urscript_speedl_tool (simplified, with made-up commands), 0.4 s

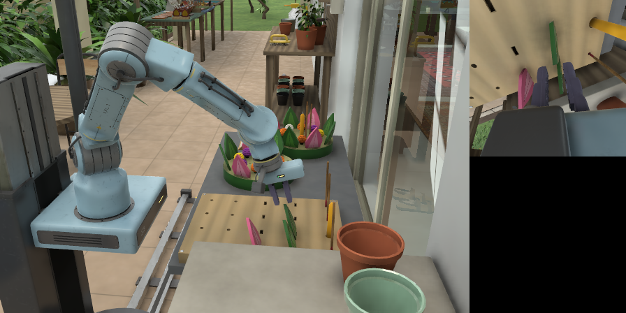R 102 531 953, 28 96 -4, 95 -28 -13, 20. Base. Camera 629, 0 40 92, 100 1 0

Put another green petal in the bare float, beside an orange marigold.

speedl(in_tool([0.005, 0.004, 0.037, 0.02, -0.01, -0.03]), a=5)
rq_move(184)
set_base([0.000, 0.000, 0.000])
